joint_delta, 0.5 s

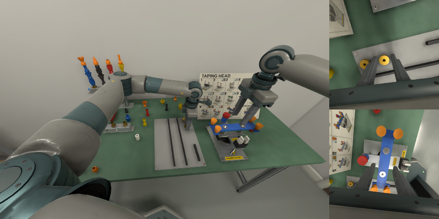R joints 95 28 -82 99 95 -100 -50, 606 -112 198, 0 0 -100, -86 -51 0, 52. L joints 83 29 -92 99 -97 85 5, 607 113 24, 0 0 -100, -91 -42 0, 40. Torso joints 696. Base. Head 26 42. Camera 132 37 577, 67 33 -67, 44 -90 0

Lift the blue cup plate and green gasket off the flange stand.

R454508474519453542507500 L535502511509535523504500 T501 B500500500
